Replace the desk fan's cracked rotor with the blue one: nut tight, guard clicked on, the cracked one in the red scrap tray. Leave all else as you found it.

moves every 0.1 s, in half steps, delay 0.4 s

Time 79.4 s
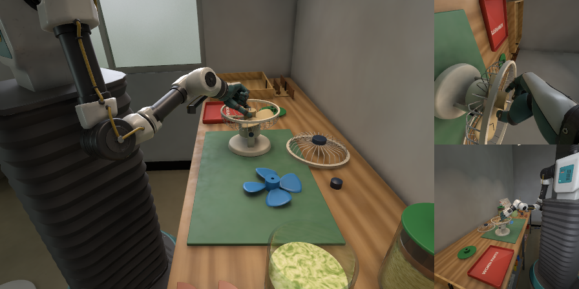C529 R523584456576564495506500600029t515516625i515577625m506544575r490541566l479539559e432565378

Rt501505499i501493499m500500499
Rt501512497i502485497m500500497r500500497l500500498
Rt501518495i502477494
Rt501519496i502479495m500500497r500500497l501500497
R497490501t501519496m500500497r500500497
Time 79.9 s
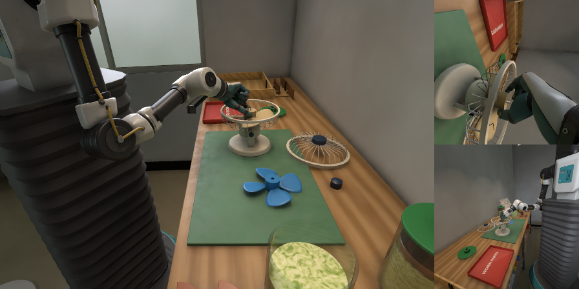C529 R522584456576564495506500600024t515520625i515576626m506544575r490541566l479539559e432565378

R497478501m500500497l501501498
R497470501t502519495m500500497r500500497l500500498
R499466502m500500497l500500498
R499464502m500500497r500501497l500500498
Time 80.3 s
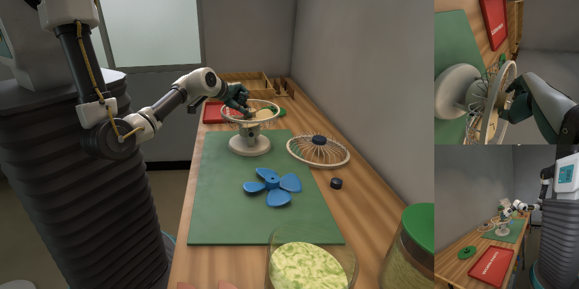C529 R523584456576564495506500600022t515521624i515572625m507544571r490541563l479539557e432565378

R499464502
R497464501m500500497r500501498l500501498
R497464501
R499474502m500501498r500501498
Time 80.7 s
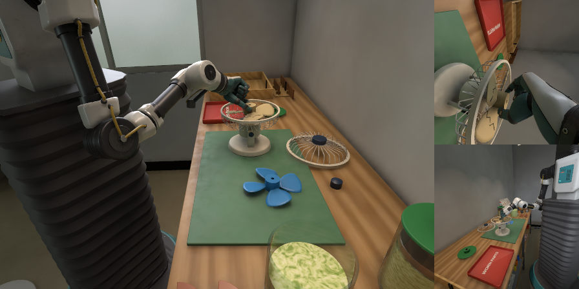C529 R523578456576564495506500600022t515521624i515572625m507544567r490540560l479539554e434565378

R499486502
Rm500501499l500501499
hold
hold
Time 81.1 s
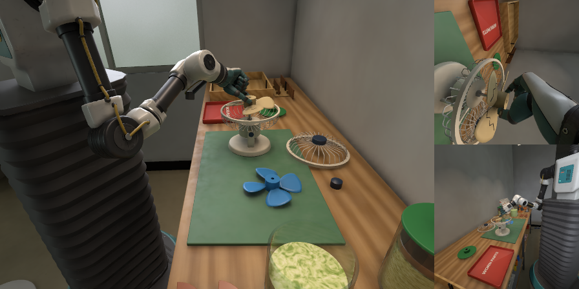C529 R522571456576564495506500600022t515521624i515572625m507544564r490541557l478540552e437564378

R496476514500496500500
R491456529500490500500
R484460559500480500500
R476480586500472500500
R472496604500468500500
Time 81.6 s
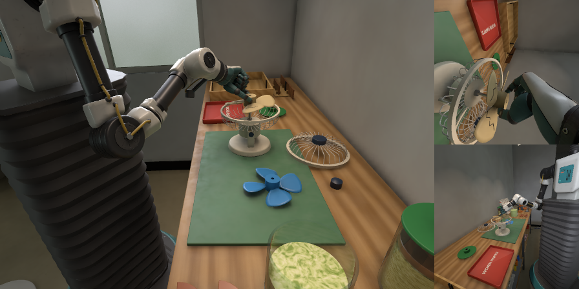C529 R523571456576564495506500600022t515521624i515572625m507545563r490542556l478541551e438564378

R472506608500468500500
R473512606500468500500
R472516604500468500500
R473520602500466500500
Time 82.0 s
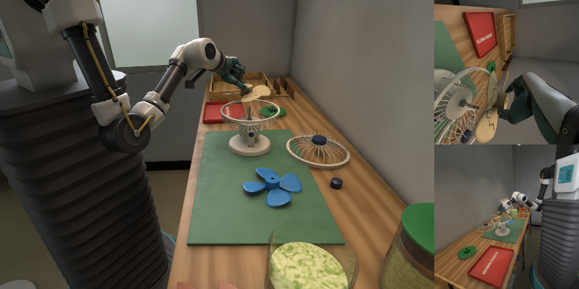C529 R520564467576564505493500600022t515521624i515572625m507545563r490542556l478541551e438567390

R472522599502466501500
R472526599502468501500
R475530598500468500500
R475536598500468500500
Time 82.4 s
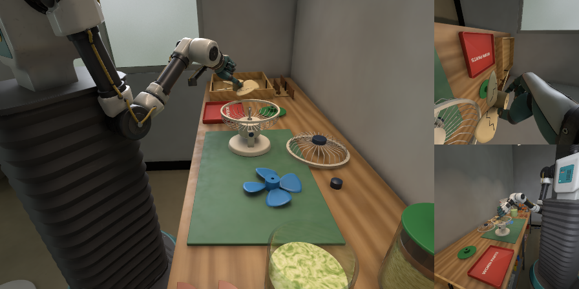C529 R514567490573564523470501595022t515521624i515572625m507545563r490542556l478541551e434567412

R474538596500468500500
R475544592500466500500
R478552587502466501500
R479564579502468501500
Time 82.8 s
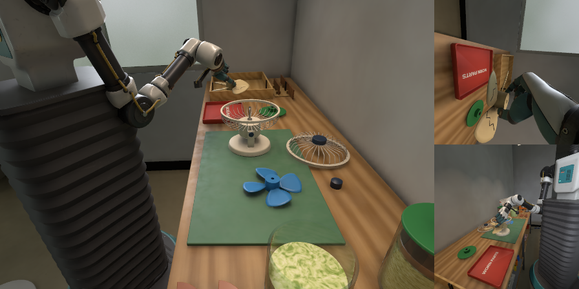C529 R509573512566564539448500586022t515521624i515572625m507545563r490542556l478541551e434564426

R482572569500468500500
R488578545500470500500
R495580520500474500500
R500572500500484500500
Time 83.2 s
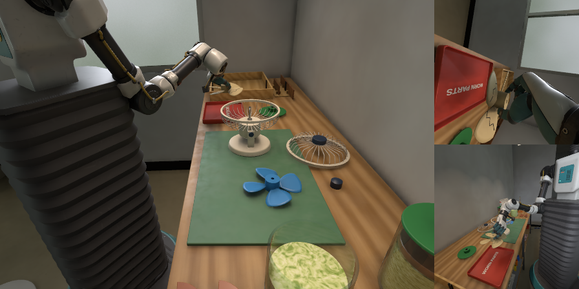C529 R503583532554565554429500571022t515521624i515572625m507545563r490542556l478541551e439558437

R500558496
R498546495
R497538497
R498526499
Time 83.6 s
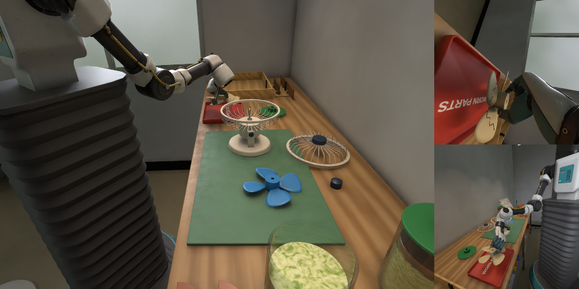C529 R500600544541565564416500554022t515521624i515572625m507545563r490542556l478541551e449551445

R498516499
R498506499
hold
hold
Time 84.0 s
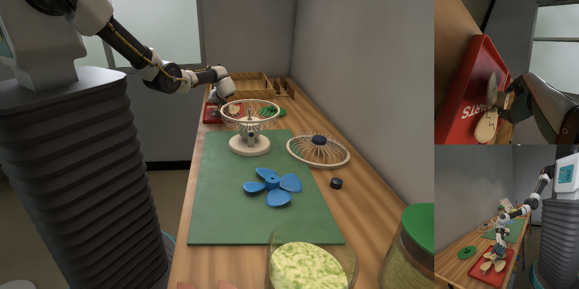C529 R501611543540564565415500552022t515521624i515572625m507545563r490542556l478541551e454547447

R496498498500498500500t501515497i502485497r500501500
Rt501505499i501495499
R498498499t500499500i500501500r500499500
Rt500497500i500503500r500499500
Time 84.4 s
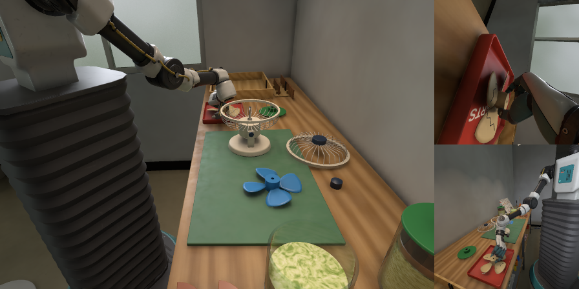C529 R501614543540564565415500552022t515521624i515572625m507545563r490542556l478541551e456545448

Rt500495500i500505500
Rt501492500i500508500m500499505r500499504l500500503
R498496499t501494500i500506500m500499506l500499503
Rm500500506r500499507l501498506
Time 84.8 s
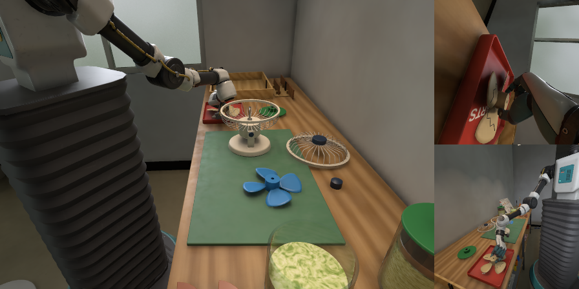C529 R501614543539564566414500551024t514520624i515573625m507545563r490543556l478541551e456544449

Rm500500506l500499503
Rm500499505r500500504l500500503
Rm500499504l500500502
R495494497t500501500r500500502
